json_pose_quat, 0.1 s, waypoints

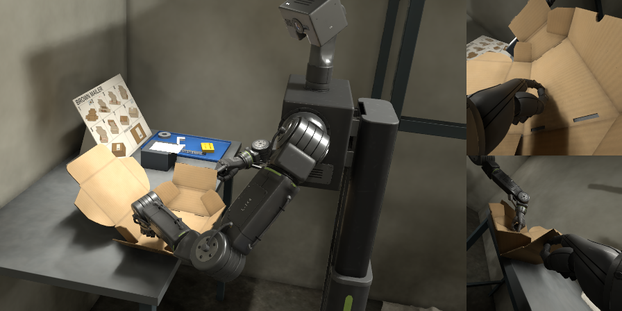R 326 -243 933, 43 42 -80, 58 55 60, 0, tips 28 65 79, 23 91 103, 4 34 54, -8 31 50, -19 32 45. L 449 63 868, -1 -2 -100, -24 97 -1, 0, tips 27 -66 79, 24 -92 102, 4 -33 54, -8 -31 50, -18 -32 46. Base. Camera 82 1271 1699, 12 -91 -39, -98 -16 7
{"right": {"position": [0.326, -0.243, 0.933], "rotation": [0.123, 0.374, 0.871, 0.294], "gripper": 0.000, "thumb": [0.028, 0.065, 0.079], "index": [0.023, 0.091, 0.103], "middle": [0.004, 0.034, 0.054], "ring": [-0.008, 0.031, 0.050], "little": [-0.019, 0.032, 0.045]}, "left": {"position": [0.449, 0.063, 0.868], "rotation": [0.007, 0.120, -0.993, 0.007], "gripper": 0.000, "thumb": [0.027, -0.066, 0.079], "index": [0.024, -0.092, 0.102], "middle": [0.004, -0.033, 0.054], "ring": [-0.008, -0.031, 0.050], "little": [-0.018, -0.032, 0.046]}, "base": [0.000, 0.000, 0.000]}

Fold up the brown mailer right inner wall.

{"right": {"position": [0.331, -0.214, 0.947], "rotation": [0.110, 0.354, 0.889, 0.269], "thumb": [0.028, 0.066, 0.079], "index": [0.024, 0.093, 0.102], "ring": [-0.009, 0.032, 0.050], "little": [-0.018, 0.032, 0.045]}, "left": {"position": [0.449, 0.065, 0.861], "rotation": [0.010, 0.119, -0.993, -0.003], "thumb": [0.028, -0.066, 0.080], "index": [0.023, -0.083, 0.105]}, "base": [0.000, 0.000, 0.001]}
